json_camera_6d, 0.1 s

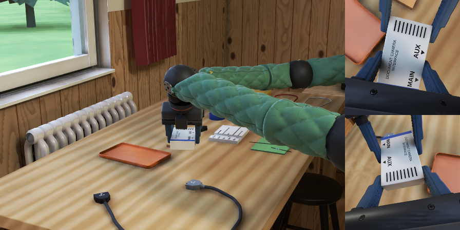R 38 51 1440, -7 79 -61, -100 -1 10, 71. L 32 68 1383, 5 75 66, 99 2 -10, 70. Camera 539, -2 -96 -28
{"right": {"position": [0.038, 0.051, 1.440], "rotation": [-0.067, -0.616, -0.785, -0.995, -0.013, 0.096], "gripper": 0.071}, "left": {"position": [0.032, 0.068, 1.383], "rotation": [0.085, -0.663, 0.744, 0.995, 0.016, -0.100], "gripper": 0.070}}

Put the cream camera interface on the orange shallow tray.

{"right": {"position": [0.038, 0.051, 1.440], "rotation": [-0.067, -0.618, -0.784, -0.995, -0.013, 0.095], "gripper": 0.094}, "left": {"position": [0.032, 0.067, 1.383], "rotation": [0.086, -0.661, 0.745, 0.995, 0.017, -0.100], "gripper": 0.060}}
